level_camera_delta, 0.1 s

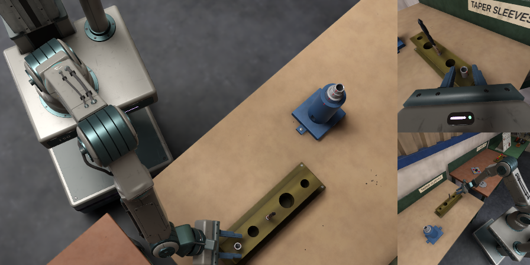R 113 1376 63, 82 56 -4, -5 0 -100, 40. Camera 1478, 1 97 26, 100 -1 0

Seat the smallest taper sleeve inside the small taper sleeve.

R502499499500500500492
